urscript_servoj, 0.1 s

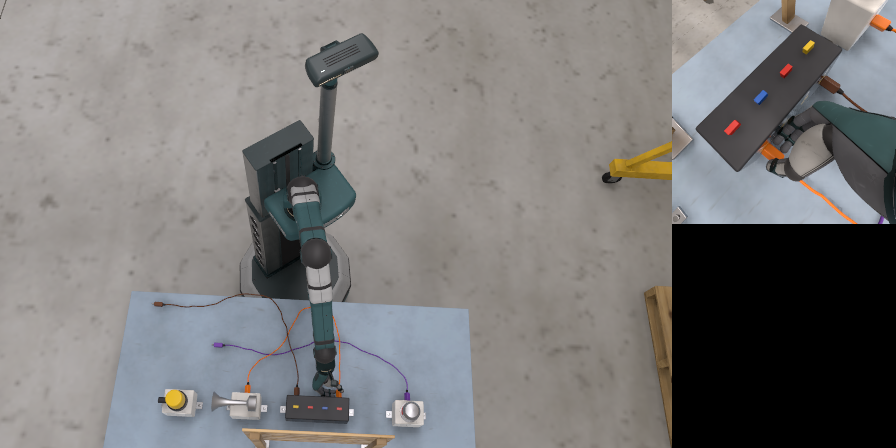R joints 25 55 87 17 101, 664 -248 889, 61 37 -70, -26 -74 -61, 20, tips 14 24 125, 24 61 125, 6 59 125. Torso joints 709. Base. Camera 878 -536 3116, -31 27 -91, 56 83 5
servoj([0.4364, 0.9606, 1.5159, 0.2955, 1.7584])
rq_move(201)
set_thumb([0.014, 0.024, 0.125])
set_index([0.024, 0.061, 0.125])
set_middle([0.006, 0.059, 0.125])
set_torso([0.709])
set_base([0.000, 0.000, 0.0000])

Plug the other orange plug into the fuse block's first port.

servoj([0.4406, 0.9314, 1.5557, 0.2846, 1.7626])
rq_move(116)
set_thumb([0.015, 0.011, 0.125])
set_index([0.024, 0.079, 0.125])
set_middle([0.006, 0.079, 0.125])
